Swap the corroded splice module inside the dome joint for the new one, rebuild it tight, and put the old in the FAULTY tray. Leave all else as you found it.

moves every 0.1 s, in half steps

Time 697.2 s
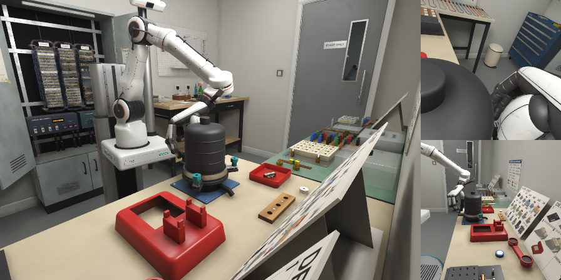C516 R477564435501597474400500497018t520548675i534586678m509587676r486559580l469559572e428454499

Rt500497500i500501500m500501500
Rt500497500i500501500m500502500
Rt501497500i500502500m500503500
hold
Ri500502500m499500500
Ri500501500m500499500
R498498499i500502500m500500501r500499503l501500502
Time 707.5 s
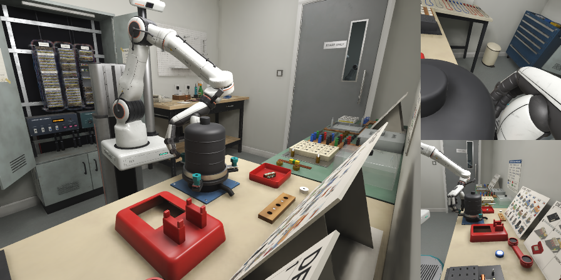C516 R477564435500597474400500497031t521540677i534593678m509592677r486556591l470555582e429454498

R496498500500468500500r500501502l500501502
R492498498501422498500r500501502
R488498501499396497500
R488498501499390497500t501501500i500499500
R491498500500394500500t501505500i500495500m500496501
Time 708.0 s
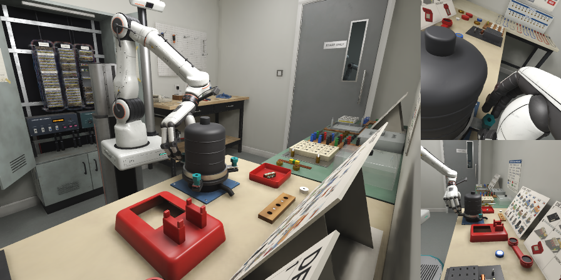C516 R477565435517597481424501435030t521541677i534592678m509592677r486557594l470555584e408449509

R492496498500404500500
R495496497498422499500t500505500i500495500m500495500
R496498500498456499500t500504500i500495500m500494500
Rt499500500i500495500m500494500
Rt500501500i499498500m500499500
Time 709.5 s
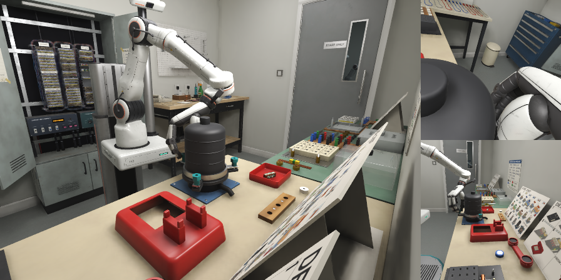C516 R477564435500597474400500498018t520547677i535586678m508586678r486557587l470557579e429454498

Rt500498500i500501500m500501500
R496498500498466499500t500498500i500502500m500502500
R491500500500422500500t500496500i500504500m500504500
R489498499501396498500t501496500i500505500m500506500r500500503l500500502
R490496497501390498500t502502500i499498500m501500500r500500506l500499505
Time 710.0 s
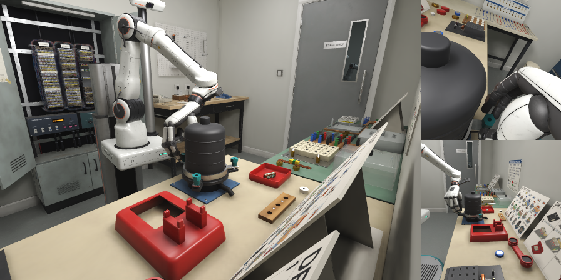C516 R477565435515597480418500443028t520542676i535591678m508591678r486557590l469557580e415450506

R489496499499394497500t501506500i499494500m501496500
R492498498499406497500i499494500l501499503
R494498499498422499500t500499500i500494500m500495500
R496498500498456499500t500503499i500498499m500499499
R498498499t500509497i499495498m499496498r500501497l500501497
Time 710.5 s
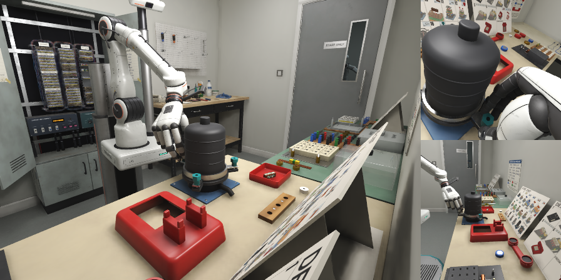C516 R476564435525597493472500404020t521546676i534586679m509587678r486557594l470555584e390449519

Rt501515496i498492497m499495497r500500496l501500496
R500498500500514500500t501515496m499494498r500500496l501501496
R501498503500546500500m500494498r499500496l501501496
R504498502499576502500i498492497r499500496
R504498502499592502500t503513496i498491497r500500496l500501497
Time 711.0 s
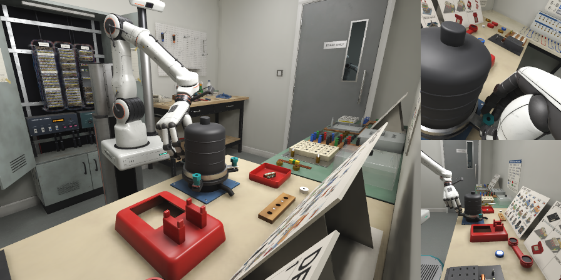C516 R477564436520596483436500423016t520548676i534585678m509586677r486557587l470557578e399448514

R504498502500604500500i498492497r500501496l500501497
R506498501500610500500
R507498499502612501500t503513497i499493498r500501497l500501498
R504498500502580501500t502506499i499497499m500498499r500500499l501500500
R501498498502534501500t500499500i499500500m500500499r500499502l500499501
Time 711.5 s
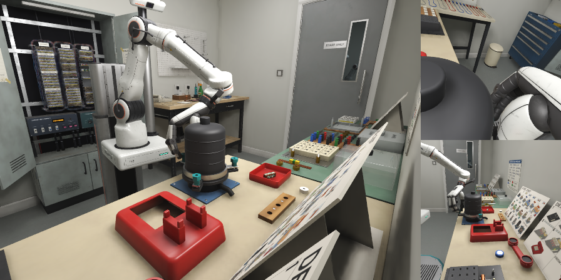C516 R477565435501596474400500497017t519548676i534586678m509586677r486558583l470558575e428454499

Rt500498500i500501500m500501500
Rt500498500i500501500m500501500
R494498499501468498500t500498500i500502500m500502500
R489498499501422498500t500496500i500504500m500504500
R488496501500394500500m500504500
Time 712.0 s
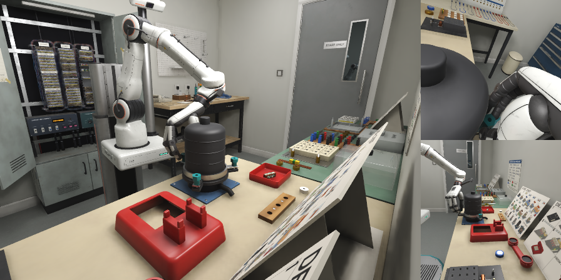C516 R477565435510597477408500462025t519543676i534590678m508590677r486557586l469557577e422451503

R488498501500388500500t502501501i500497500m500501501r500500507l501498507
R492498498501394498500t502505501i500494500m500496501r500500508l501498508
R492498498499404497500t502506500i500493499
R494496499498420499500t501507500i500493500m500494500
R496496500498458499500t500502499i500498499m500494499
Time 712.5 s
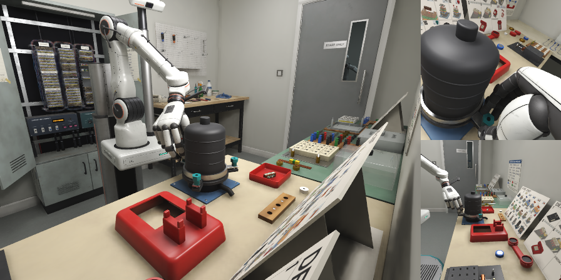C516 R476564435524597492469500405019t522546678i535585679m509587679r486557594l470555584e392449518

Rt500503499i499497499m500498499
Rt500509497i498495498m500497498r500500499l500501499
R499498502500514500500t501515496i498492498m500494497r500500496l501500496
R499498502500546500500t501515496i498491497l501501496
R501498503500576500500t501516496i498491497m500493497r500500496l501501496
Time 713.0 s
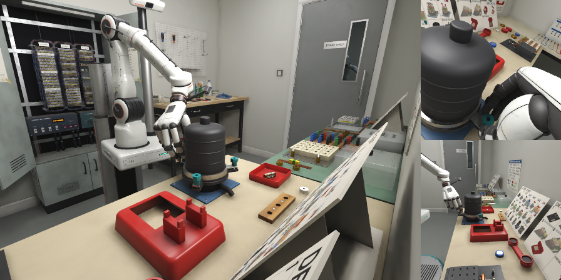C516 R476564435523596487450500413018t521546677i534585679m509586678r486557590l470556581e394449516

R503498504499594502500t501517495i498491497m500493497r500500496l501501496
R505498503499604502500t502517495r500500496
R505498503502608501500r500501496l500501497
R506498501502610501500t503515496i499493498r500500497l500500498
R504498500502578501500t501507498i499497499m500497499r500500499l500500499
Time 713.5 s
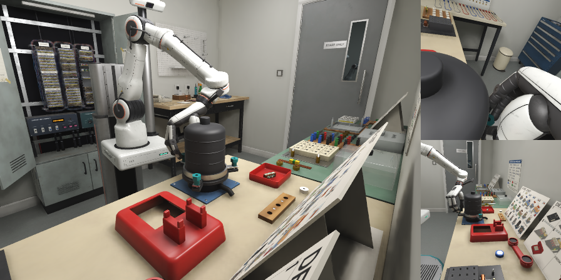C516 R477565435502596474400500491017t520547677i534584679m509587678r487557584l470557576e425452501

R500498500502532501500t500499500i499500500m499500500r500500502l501499502
R497498501501506498500t500498500i500501500m500501500
R497498501t500498500i500501500r500500502
R496498500501468498500t500498500i500502500m500502500
R492498498500422500500t500496500i500504500m500504500
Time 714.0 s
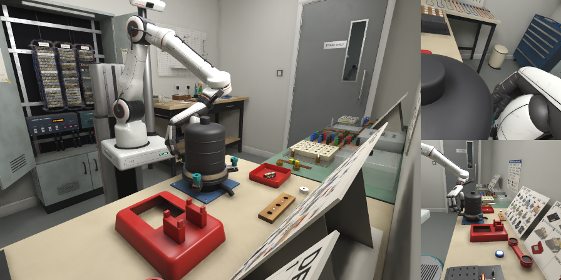C516 R477565435505597475402500481023t520544677i534587679m509589679r487557587l470556578e427453500

R489496499500394500500t501496500i500506499m500506499r499500503l500500502
R488498501501388498500t501503499i500498499m500497499r499500507l500499507
R489498499501396498500t501507500i500493500m500494500l500499506
R492498498500402500500i500495500m500495500
R495496497498422499500t501500500i500494500m500495500
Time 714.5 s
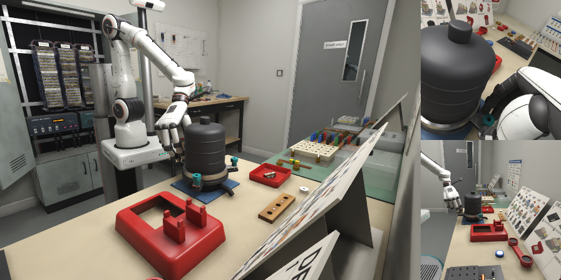C516 R476565435523597490460500408020t522545677i534586679m509587678r486557594l470555584e396448515

R496498500498454499500t500499499i500498499m500494499
Rt500506498i499495499m500498499r500501499
Rt500513497i498493498m500497498r500501496l500501497
Rt501517496i498490497m500495497r500500496l501500496
Rm500493497r500500496l501501496
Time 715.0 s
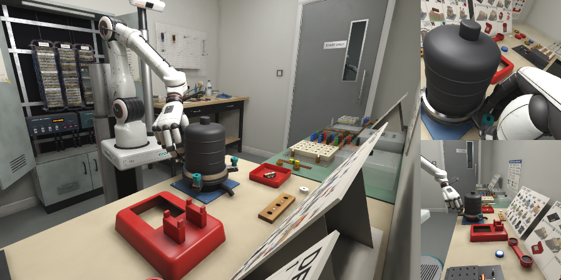C516 R476564435524597493471500404016t521548676i534586679m509585678r486557590l470556581e390449519

Rr500500496l501501496
Rr500500496
Rr500501496l500501497
R500498500r500501496l500501497
hold
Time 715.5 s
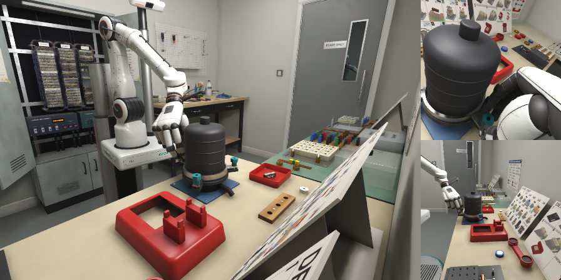C516 R476564435524597492471500404016t521548676i535585679m509585678r486558584l470558576e390449519

Rr500501496l500501497
hold
Rr499501497l500501497
hold
R502498501500524500500r499502498l500501499
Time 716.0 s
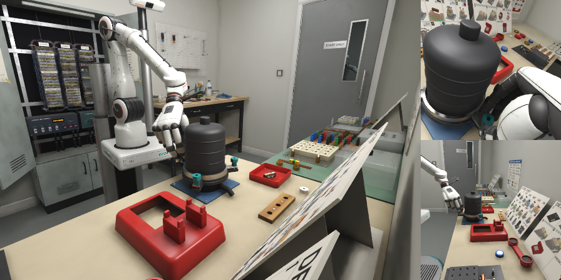C516 R476564435524597492469500405016t521548676i535585679m509585678r486559580l469559573e390449519

R504498502500560500500
R505498503500584500500
R505498503500598500500
R506498501499606502500t503515496r500501500
R509498500501612503500
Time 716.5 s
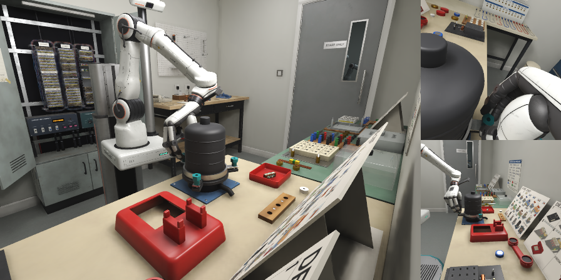C516 R477565435510596476408500461016t520548677i534585679m509585678r486560580l469560572e415450506

R509498500502600501500t503511497i498494498m499496498
R504498500500560500500t501503499i500498499m500499499
R500498500500522500500t500499500i500501500m501500500r500499500
Rt500497500m501500500
Rt500497500i499501500m500501500
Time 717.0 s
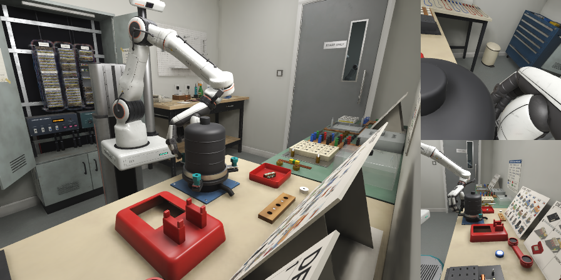C516 R477565435500597474400500498020t520546676i535587679m510587678r486560580l469560572e429454498

R498498499t500497500i500502500m500502500
Rt500494500i499507499m500506499r500499502l500499502
Rt501496500m500506500r500496504l501497504
Ri499503499r500498508l501497508
Rm499500500l501499505
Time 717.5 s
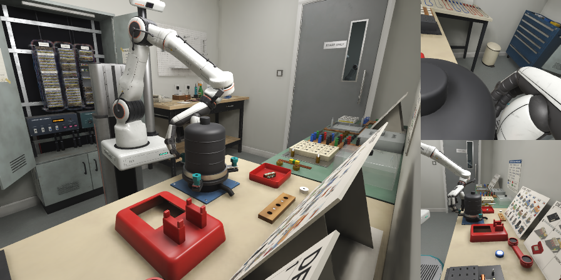C516 R477565435501597474400500498031t521541676i534594678m509594678r486557586l469556578e429454498

Ri500498500r500500504l501500503
Rr500500503l500500502
R496498500500488500500r500500503l500500502
R494498499500448500500r500500503l500500502
R489498499501410498500r500500503l501500502
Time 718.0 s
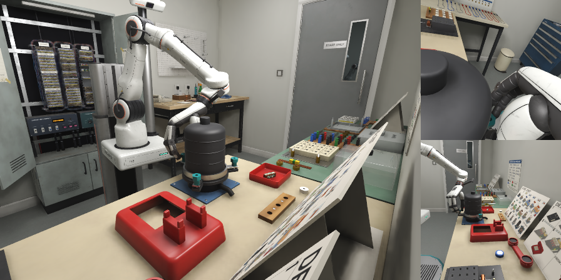C516 R477565435504597474402500481030t521541676i534592678m509592678r486557591l469557582e425453501

R488498501501392498500r500500503l501500502
R489498499501392498500t500503500i500497500m500497500l501499503
R492498498500398500500t500504500i500495500m500496500
R494496499498410499500t500504500i500495500m500496500
R496496500498434499500t500504500i500495500m500496500
